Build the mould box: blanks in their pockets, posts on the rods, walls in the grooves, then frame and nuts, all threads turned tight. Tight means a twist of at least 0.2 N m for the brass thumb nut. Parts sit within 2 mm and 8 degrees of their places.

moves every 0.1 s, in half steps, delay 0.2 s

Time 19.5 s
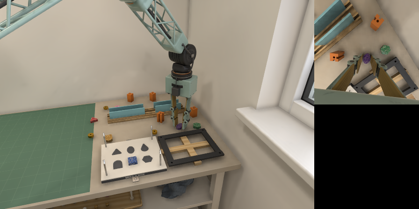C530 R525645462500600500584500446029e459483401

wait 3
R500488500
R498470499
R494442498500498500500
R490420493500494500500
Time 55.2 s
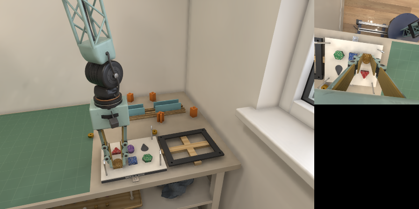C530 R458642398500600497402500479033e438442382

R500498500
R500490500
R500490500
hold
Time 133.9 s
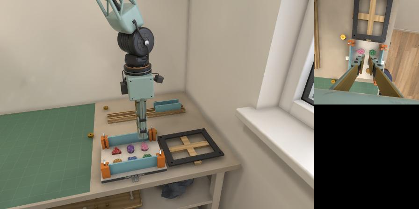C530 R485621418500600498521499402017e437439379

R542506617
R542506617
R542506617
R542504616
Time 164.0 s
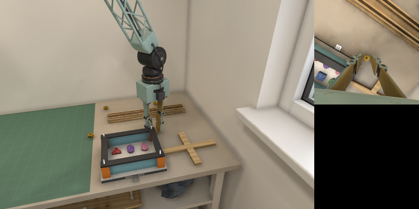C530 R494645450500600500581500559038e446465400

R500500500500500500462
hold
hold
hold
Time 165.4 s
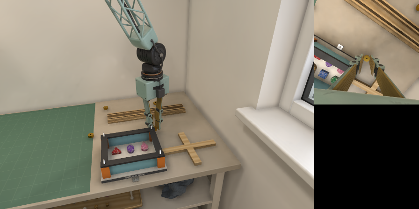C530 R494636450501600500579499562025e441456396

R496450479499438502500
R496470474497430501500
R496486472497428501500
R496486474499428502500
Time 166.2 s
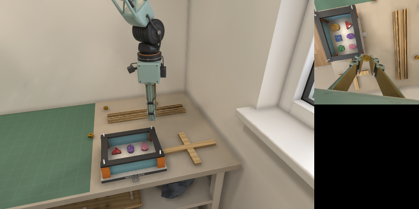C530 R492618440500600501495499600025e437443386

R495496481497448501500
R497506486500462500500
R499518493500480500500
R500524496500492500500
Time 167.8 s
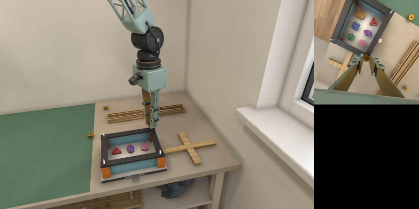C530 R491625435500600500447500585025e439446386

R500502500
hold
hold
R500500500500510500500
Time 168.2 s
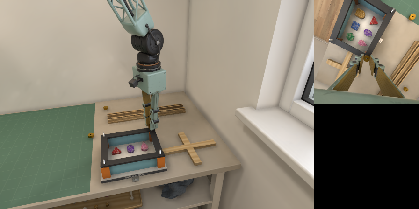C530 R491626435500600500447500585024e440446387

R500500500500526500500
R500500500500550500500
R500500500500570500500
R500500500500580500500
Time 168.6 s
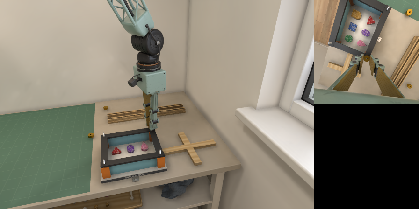C530 R491626435500600500466500594024e440446387

R500500500500582500500
R500500500500582500500
R500500500500582500500
R500500500500580500500
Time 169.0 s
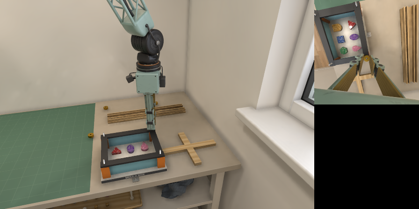C530 R491626435500600500526500596024e440446386

R500500500500580500500
R500500500500582500500
R500500500500582500500
R500500500500582500500
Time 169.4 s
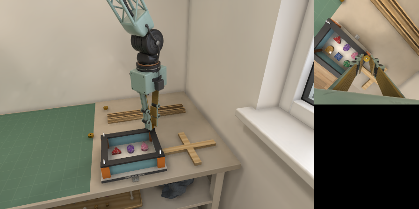C530 R491626435500600500578500563024e440446387

R500500500500582500500
R500500500500582500500
R500500500500582500500
R499500502500580500500
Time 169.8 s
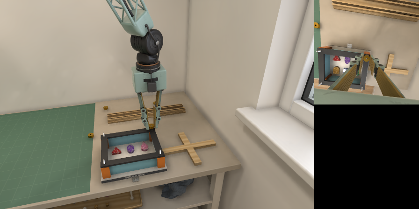C530 R491626435500600500600500505024e440446387

R499500502500580500500
R500500500500582500500
R500500500500582500500
R500500500500582500500
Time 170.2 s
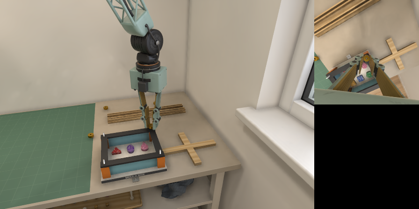C530 R491626435500600500584500446024e440446387

R499500502500580500500
R499500502500580500500
R500500500500582500500
R500500500500582500500
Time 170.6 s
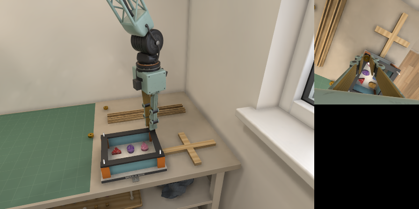C530 R490626435500600499537500407024e440447387

R500500500500582500500
R499500502501580498500
R500500500500580500500
R500500500500582500500
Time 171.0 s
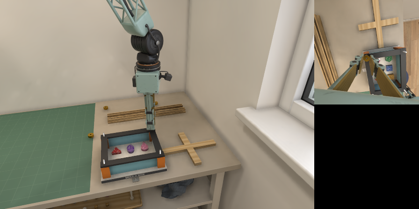C530 R490626435500600500476500403024e440446387

R500500500500582500500
R500500500500582500500
R500500500500582500500
R500500500500582500500
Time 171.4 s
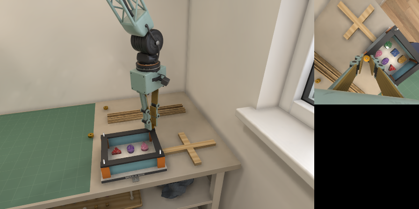C530 R491626435500600500424500435024e440447387

R500500500500580500500
R500500500500580500500
R500500500500582500500
R500500500500582500500
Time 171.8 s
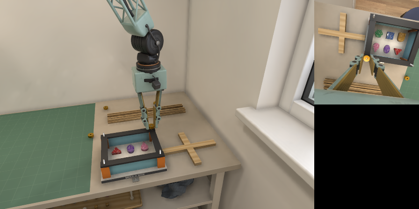C530 R491626435500600500400500492024e440447387

R500500500500582500500
R500500500500566500500
R500500500500544500510
R500500500500524500509
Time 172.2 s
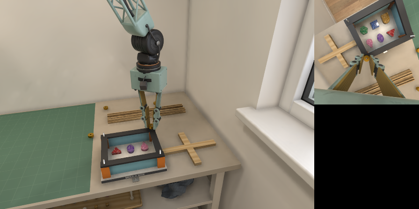C530 R491626435500600500412500548024e440447387

hold
R500500500500502500500
hold
hold
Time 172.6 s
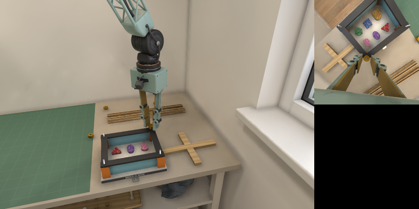C530 R491626435500600500418500558033e440447387

R500500500500464500500
R500500500500430500500
R498500499500418500500
R500500500500418500500
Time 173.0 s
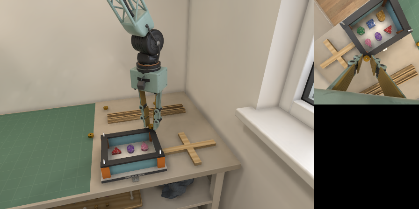C530 R491626435500600500406500535033e440447387

R500500500500420500500
R501500498500420500500
R500500500500420500500
R500500500500420500500
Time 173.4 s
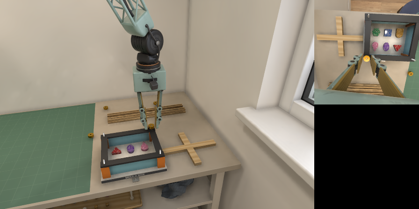C530 R491626435500600500404500473033e440447387

R500500500500418500500
R500500500500418500500
R500500500500420500500
R500500500500420500500
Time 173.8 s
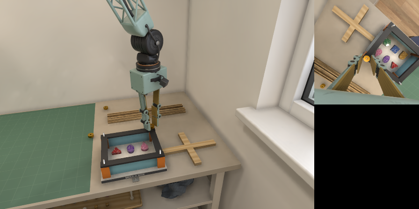C530 R491626435500600500437500422033e440446387

R500500500500420500500
R500500500500420500500
R500500500500418500500
R500500500500418500500
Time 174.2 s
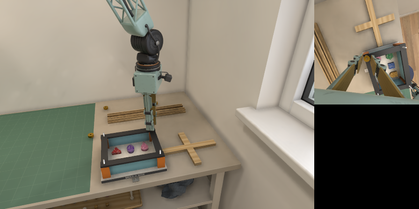C530 R491626435500600500494500400033e440446387

R500500500500420500500
R500500500500420500500
R501500498500418500500
R500500500500420500500
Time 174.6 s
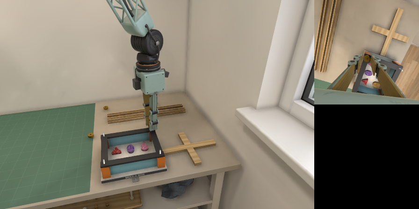C530 R491626435500600500553500415033e440446387

R500500500500420500500
R500500500500418500500
R500500500500418500500
R500500500500420500500
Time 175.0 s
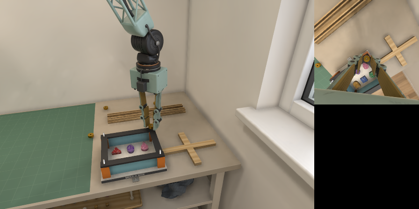C530 R491626435500600500593500462033e440446387

R500500500498420499500
R500500500500420500500
R500500500500420500500
R501500498500418500500
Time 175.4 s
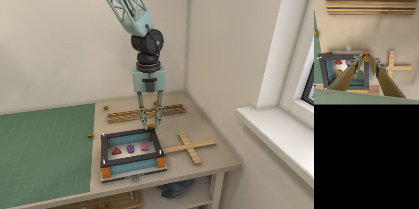C530 R491626435500600500597500523033e440447387

R499500502500418500500
R500500500500428500500
R500500500500450500500
R500500500500476500467
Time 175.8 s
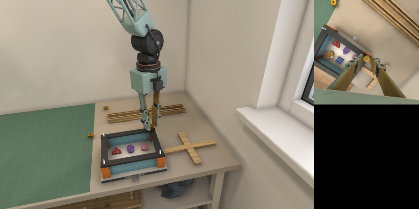C530 R491626435500600500568500574033e440447387

R500500500500502500500
R500500500500528500500
R500500500500556500500
R500500500500574500500
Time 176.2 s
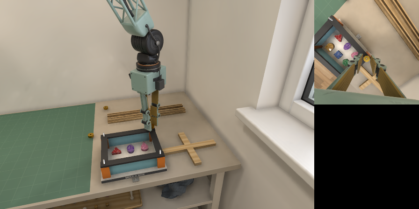C530 R491626435500600500566500575025e440447387

R500500500500580500500
R500500500500580500500
R500500500500580500500
R500500500500580500500
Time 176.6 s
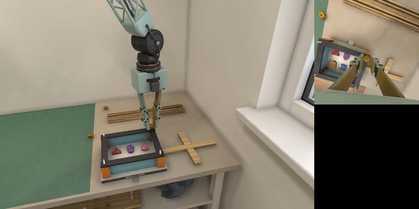C530 R491626435500600500597500526025e440447387

R500500500500578500500
R500500500500578500500
R500500500500580500500
R500500500500580500500
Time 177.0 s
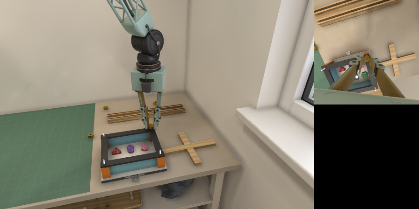C530 R491626435500600500594500466025e440447387

R500500500500580500500
R500500500500578500500
R500500500500578500500
R500500500500580500500
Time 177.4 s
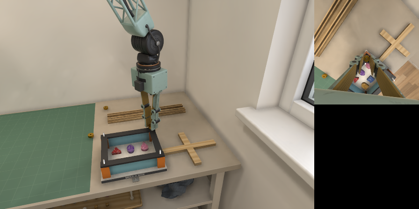C530 R491626435500600500558500418025e440447387

R500500500500580500500
R500500500500580500500
R500500500499578502500
R500500500499580502500
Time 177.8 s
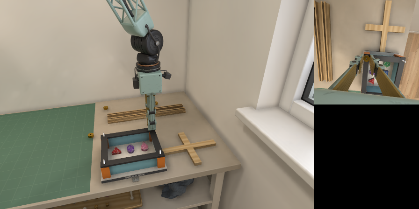C530 R491626435500600500501500400025e440446387

R500500500500580500500
R500500500499578497500
R500500500500578500500
R500500500500580500500
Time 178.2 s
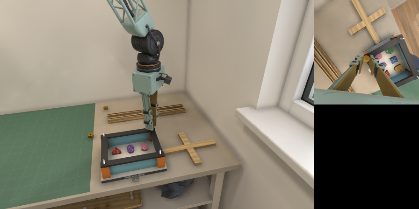C530 R491626435500600500444500417024e440447387

R500500500502580501500
R499500502500580500500
R500500500500580500500
R500500500500578500500
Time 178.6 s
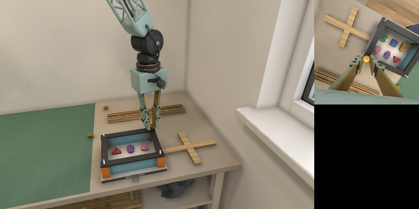C530 R491626435500600500406500465024e440447387

R500500500500578500500
R500500500500580500500
R500500500500580500500
R500500500500566500500
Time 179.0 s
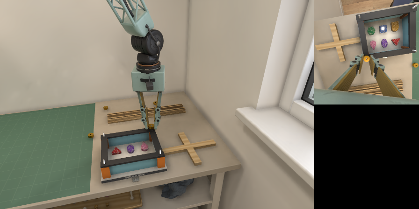C530 R491626435500600500403500524024e440447387

R500500500500542500510
R500500500500522500509
hold
hold
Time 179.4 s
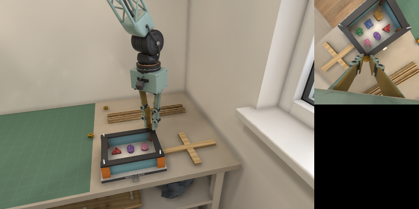C530 R491626435500600500418500557029e440447387

hold
hold
R500500500500466500500
R500500500500432500500
R500500500500420500500
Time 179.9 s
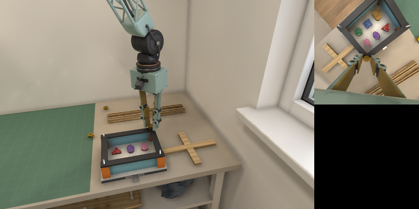C530 R491626435500600500416500555033e440447387

R500500500500420500500
R500500500500420500500
R500500500500420500500
R500500500502420501500
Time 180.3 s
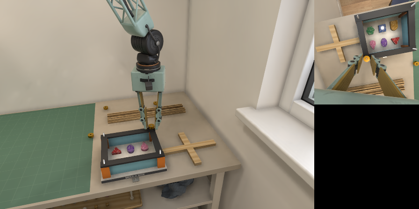C530 R491626435500600500400500497033e440447387

R500500500500418500500
R500500500500420500500
R499500502500420500500
R501500498500420500500
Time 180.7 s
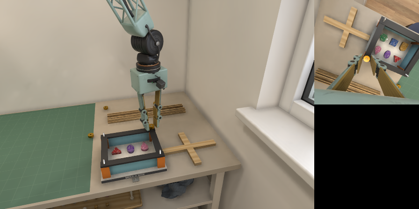C530 R491626435500600500420500440033e440447387

R500500500500420500500
R500500500500420500500
R500500500499420502500
R500500500499420502500
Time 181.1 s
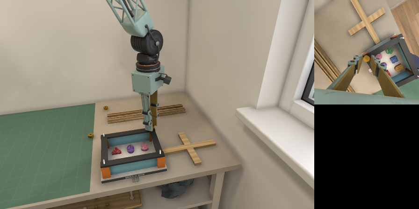C530 R491626435500600500469500405033e440447387

R500500500500420500500
R500500500501420498500
R500500500500420500500
R500500500500420500500
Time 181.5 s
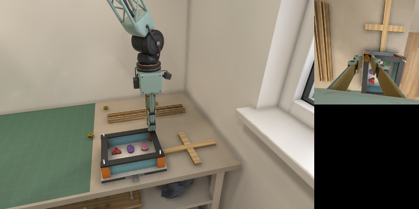C530 R491626435500600500530500405033e440447387

R500500500500420500500
R500498500500420500500
R500500500500420500500
R500500500500420500500
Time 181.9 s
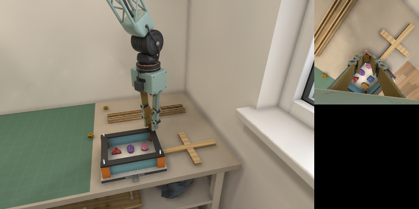C530 R491626435500600500580500439033e440447387

R500500500500420500500
R500500500500420500500
R500500500500420500500
R500500500500420500500
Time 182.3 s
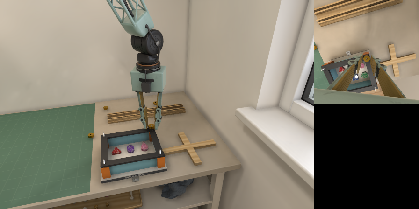C530 R491626435500600500600500496033e440447387

R500500500500420500500
R500500500500420500500
R500500500500420500500
R500500500500420500500
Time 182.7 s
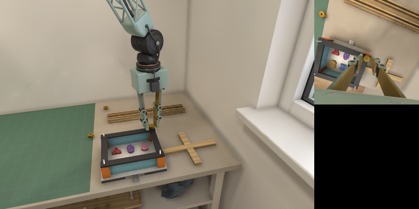C530 R491626435500600500584500555033e440447387

R500500500500420500500
R500500500500420500500
R500500500500420500500
R500500500500422500500
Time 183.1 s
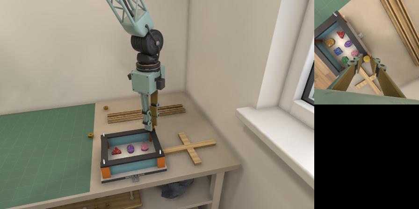C530 R491626435500600500537500593033e440447387

R500500500500440500500
R500500500500464500467
R500500500500494500500
R500500500500518500500
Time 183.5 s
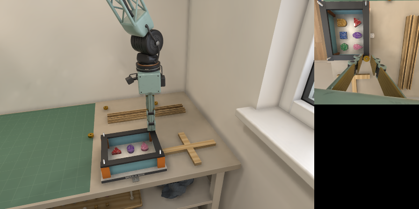C530 R491626435500600500487500599033e440447387

R500500500500546500500
R500500500500570500500
R500500500500578500500
R500500500500580500500
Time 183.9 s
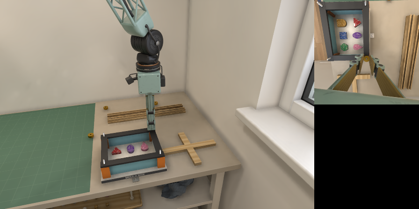C530 R491626435500600500508500600024e440447387

R500500500500580500500
R500500500500580500500
R500500500500580500500
R500500500500580500500
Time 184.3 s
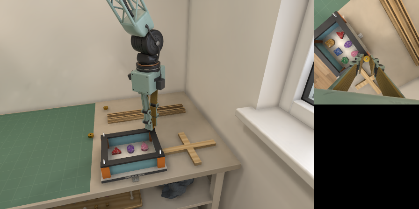C530 R491626435500600500564500577024e440447387

R500500500500578500500
R500500500500578500500
R500500500500580500500
R500500500500580500500
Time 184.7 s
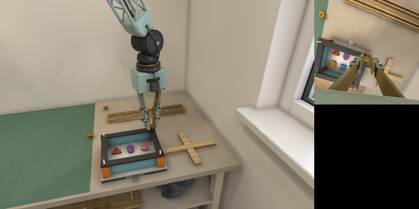C530 R491626435500600500596500527024e440447387

R500500500500580500500
R500500500500580500500
R500500500500580500500
R500500500500578500500
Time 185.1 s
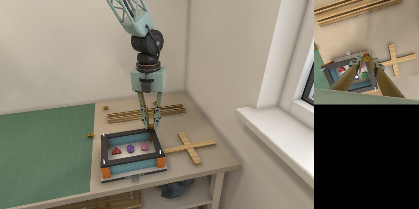C530 R491626435500600500594500466024e440447387

R500500500500578500500
R500500500500580500500
R500500500500580500500
R500500500500580500500
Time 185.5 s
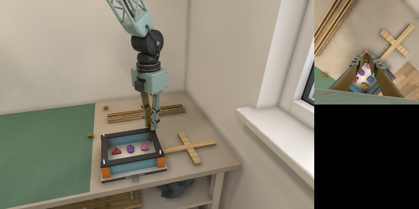C530 R491626435500600500558500419024e440447387

R500500500500578500500
R500500500500578500500
R500500500500580500500
R500500500500580500500
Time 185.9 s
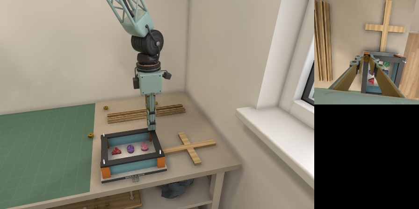C530 R491626435500600500501500400024e440447387

R500500500500580500500
R499500502500580500500
R499500502500578500500
R499500502500578500500
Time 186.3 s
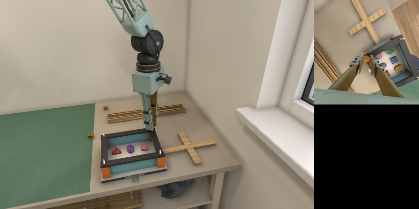C530 R491626435500600500443500418024e440447387

R500500500500580500500
R500500500500580500500
R499500502500580500500
R499500502500578500500
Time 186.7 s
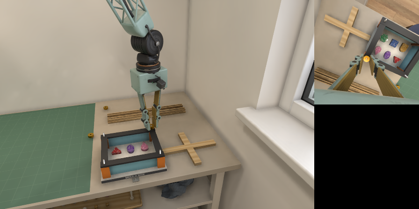C530 R491626435500600500406500465024e440447387

R499500502500578500500
R500500500500580500500
R500500500500574500500
R500500500500554500500
